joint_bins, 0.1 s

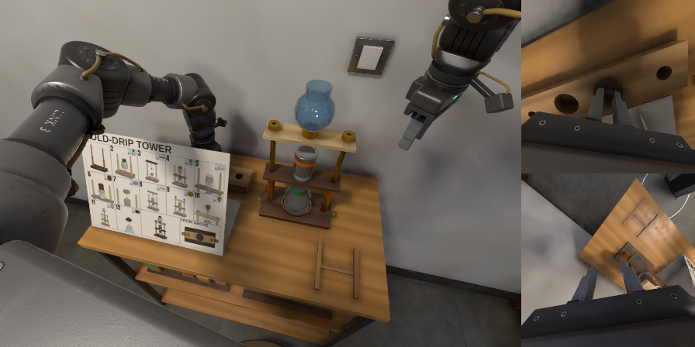R joints 120 6 -122 75 -71 36 95, 601 -123 348, 0 0 -100, -87 49 0, 42. L joints 89 34 -126 67 -56 13 -79, 598 395 59, 0 0 -100, -45 -89 0, 16. Torso joints 779. Base. Head 21 49. Camera 123 28 692, 61 23 -76, 36 -93 0

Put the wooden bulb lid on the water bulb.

128 128 128 128 128 128 128 98 130 129 128 130 126 128 129 1 128 128 128 128 128 128
